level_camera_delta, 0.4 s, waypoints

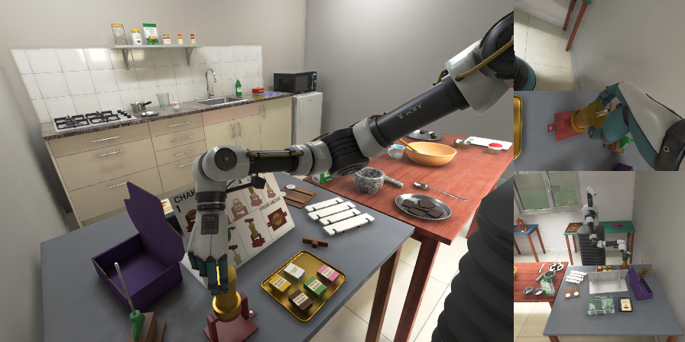R -92 412 389, 0 100 1, 3 1 -100, 50, tips 14 14 124, 24 79 125, 6 79 125, -10 40 65, -21 39 59. Base. Camera 594, -2 41 91, 100 5 0

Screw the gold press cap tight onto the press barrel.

R502500500499583501483t502520497i499487498m500487497r500500496l501500496 B500500500
